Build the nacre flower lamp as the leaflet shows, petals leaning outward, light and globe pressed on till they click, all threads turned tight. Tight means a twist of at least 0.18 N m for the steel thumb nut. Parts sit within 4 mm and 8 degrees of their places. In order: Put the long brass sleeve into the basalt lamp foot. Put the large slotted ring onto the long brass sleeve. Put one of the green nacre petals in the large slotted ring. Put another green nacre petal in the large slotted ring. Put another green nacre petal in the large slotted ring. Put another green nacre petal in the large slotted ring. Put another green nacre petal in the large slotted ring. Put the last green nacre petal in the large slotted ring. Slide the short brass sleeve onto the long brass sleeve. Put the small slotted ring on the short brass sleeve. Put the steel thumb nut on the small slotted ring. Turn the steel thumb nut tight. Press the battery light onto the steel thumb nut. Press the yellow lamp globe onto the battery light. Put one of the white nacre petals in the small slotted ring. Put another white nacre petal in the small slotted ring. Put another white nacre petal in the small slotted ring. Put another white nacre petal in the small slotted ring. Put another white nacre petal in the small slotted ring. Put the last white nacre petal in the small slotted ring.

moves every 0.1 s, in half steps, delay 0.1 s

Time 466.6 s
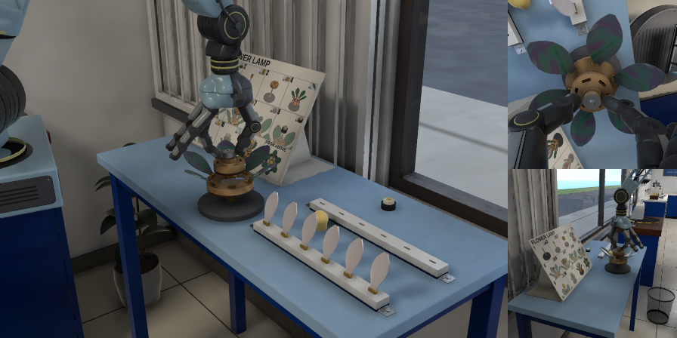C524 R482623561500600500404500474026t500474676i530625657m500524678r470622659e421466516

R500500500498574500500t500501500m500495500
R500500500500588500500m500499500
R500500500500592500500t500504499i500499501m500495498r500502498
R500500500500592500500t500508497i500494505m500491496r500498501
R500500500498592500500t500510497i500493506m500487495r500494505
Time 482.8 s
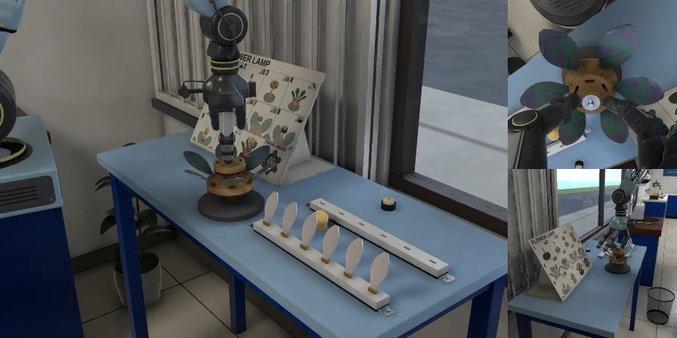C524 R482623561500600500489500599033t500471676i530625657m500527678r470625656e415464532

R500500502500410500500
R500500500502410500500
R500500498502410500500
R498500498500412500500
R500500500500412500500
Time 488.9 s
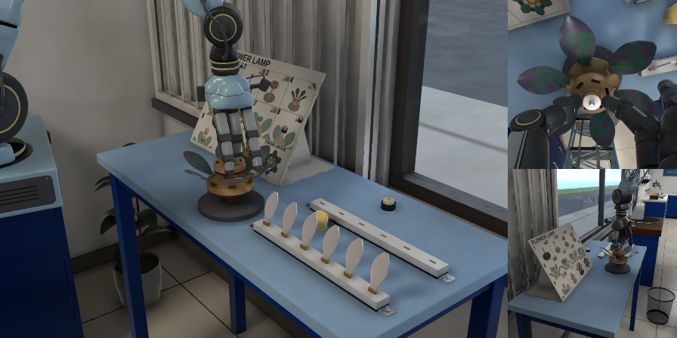C524 R482623561501600500543500410027t500473676i530601674m500524678r470596675e406467555

R500500500502404500500t500497500i500515490r500520488
R500500500502406500500t500499500i500513490
R500500500500408500500t500501500i500511491r500510493
R500500502500410500500t500501500r500508494
R500500500502410500500i500504496
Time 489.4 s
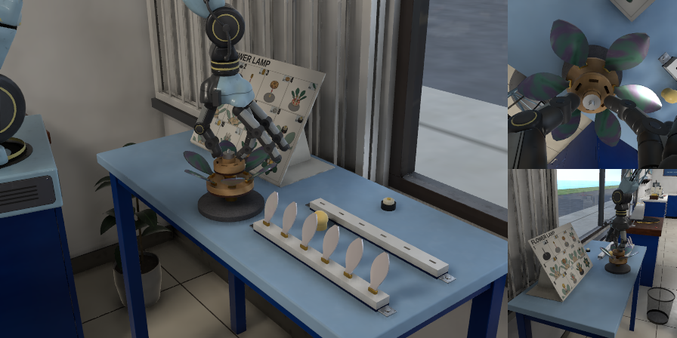C524 R482624561501600500598499478034t500470676i530621660m500527678r470619662e410465546

R500498498502410500500i500502498r500504496
R498498500500410500500
R498500502500410500500r500501499
R500502500500410502500
R500500498500410502500
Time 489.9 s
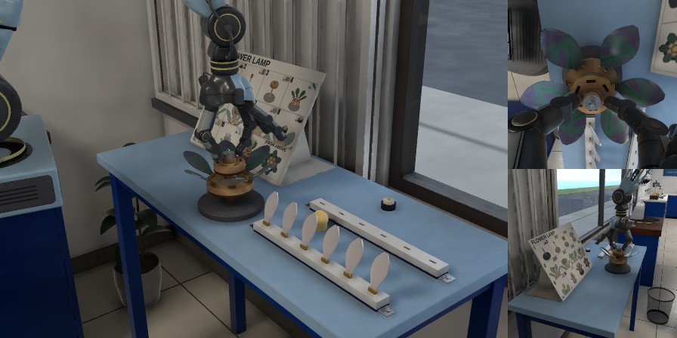C524 R482623561501600500579500561033t500471676i530624657m500527678r470624657e412464539

R500500500502410500500
R500500500502410500500
R500500500500412500500
R500500500500422500500
R498498500502436500500
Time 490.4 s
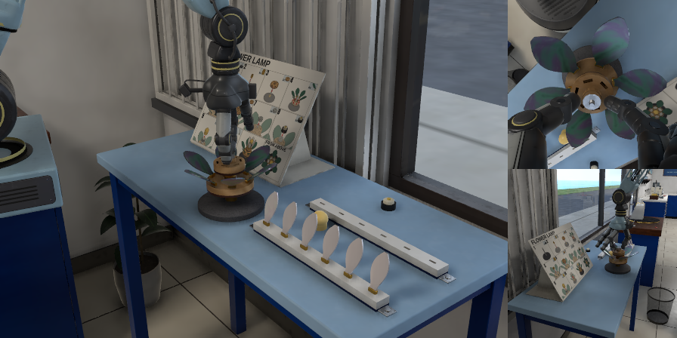C524 R482624561500600500506500600033t500471676i530624657m500527678r470624657e415464533

R500500500502462500500
R500500500500486500500
hold
hold
R500500498500502500500t500501500m500498500
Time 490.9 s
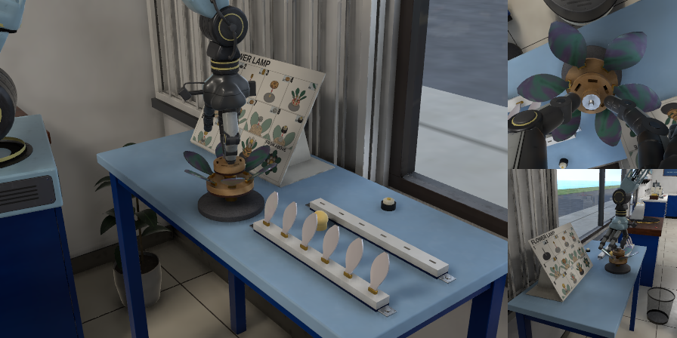C524 R482623561500600500481500598033t500471676i530624657m500527678r470624657e416464530

R502500500500502500500t500505500m500495500e497500508
R500500500500502500500m500495500
R500498502500504500500t500505500m500495500
R500498500500514500500t500500499m500495500
R500500500500528500500t500499500m500494500
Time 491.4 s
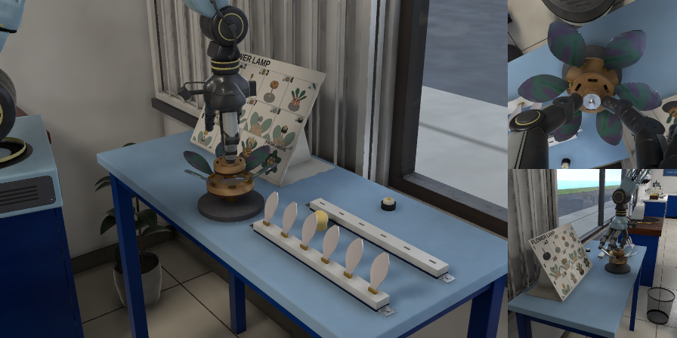C524 R482623561500600500484500599025t500474676i530624657m500522678r470624657e415464531

R500500500500544500500t500505498i500499501m500493497r500499501
R500500500500556500500t500515496i500496504m500481492r500494505
R500500498500562500500t500522492i500493506m500471486r500493506
R500500500498562500500t500522491i500492506m500470485r500492506
R500498500498562500500t500522491i500492506m500469485r500492506
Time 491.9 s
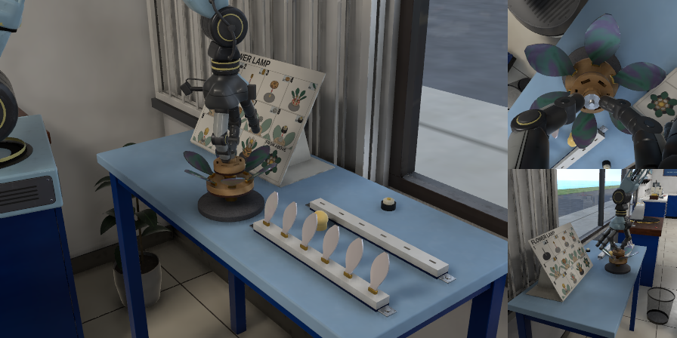C524 R482624561500600500532500595019t500477675i530619661m500519678r470619662e414464534

R500498500500562500500i500492506r500492506
R500498500500562500500i500492505r500492505
R500498500500562500500i500492505r500492505
R500498500500562500500i500492505r500492505
R500498500500562500500i500492505r500492505
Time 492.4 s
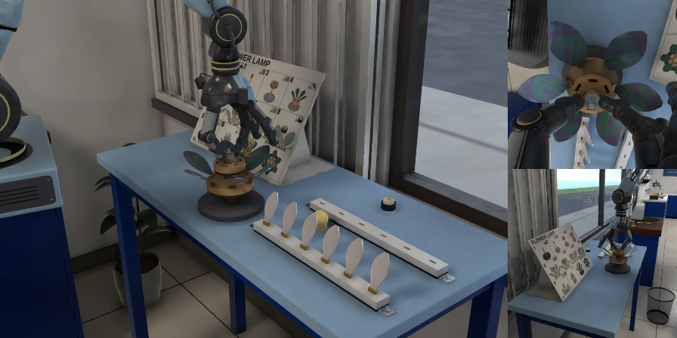C524 R482624561500600500580500560018t500477675i530607670m500519677r470607670e413465538

R500498500498560500500i500492505r500492505
R500498500498560500500i500493504r500493503
R500498500500562500500
R500498500500562500500
R500498500500562500500r500498501
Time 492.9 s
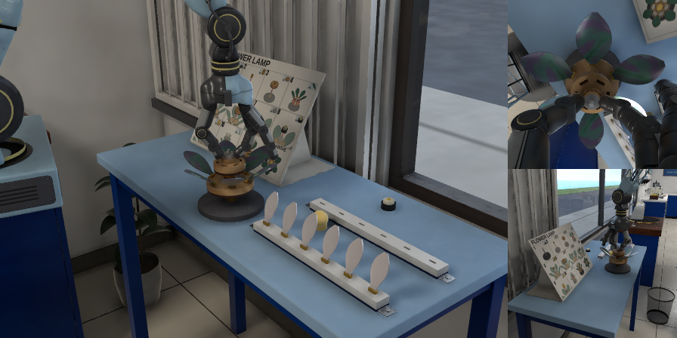C524 R482624561500600500600500504018t500477675i530597676m500519677r470596675e411465542

R500498500500562500500
R500498500500562500500
R502498500498562500500e489504527
R502498500498562500500
R500498500500562500500
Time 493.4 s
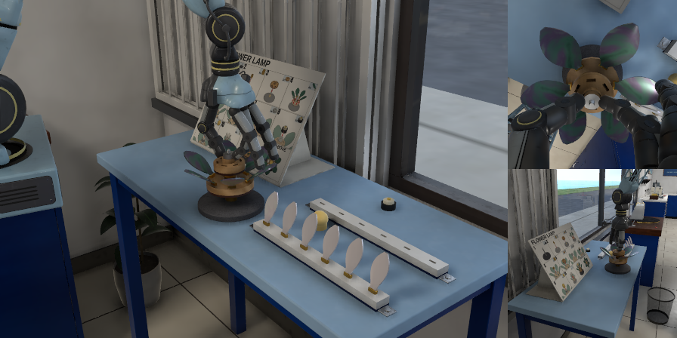C524 R482624561500600500585500447018t500477675i530597676m500519677r470595676e409466547

R500498500500562500500
R500498500500562500500
R500498500500562500500
R500498500500562500500
R500498500498562500500
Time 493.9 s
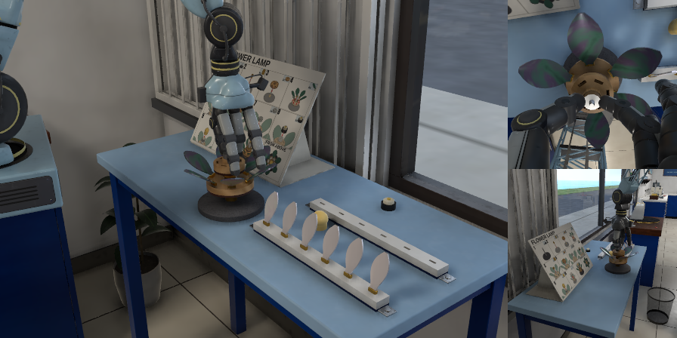C524 R482623561500600500541500409018t500478675i530597676m500519677r470595676e407467553

R500500500498564500500
R500500500500564500500
R500500500500492500500
hold
hold
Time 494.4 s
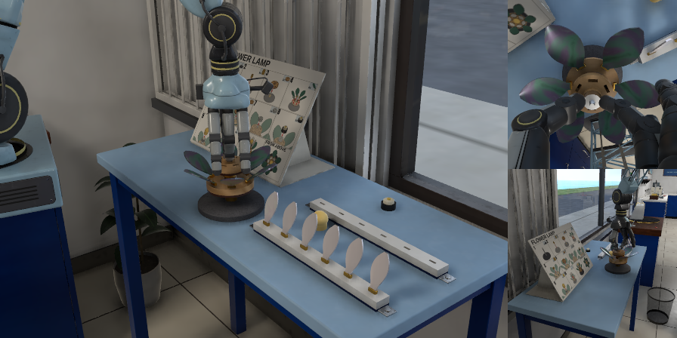C524 R482623561500600500515500401018t500478675i530597676m500519678r470595676e406467556

hold
hold
R500500498500510500500
R500498500500518500500
R500498500500522500500
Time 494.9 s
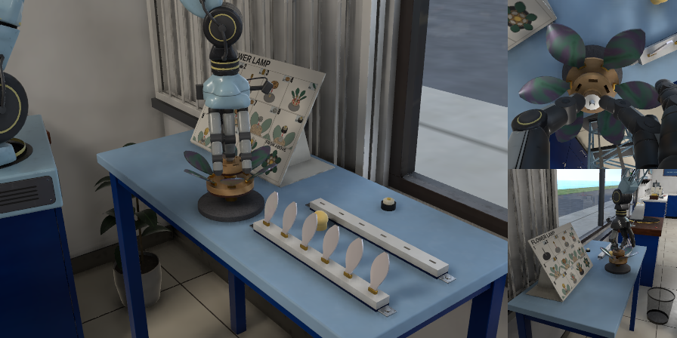C524 R482623561500600500510500401018t500478675i530597676m500519678r470595676e406467556

R500500500500522500500
R500500500500514500500
hold
hold
Rt500510497m500483494
Rt500501500m500499500
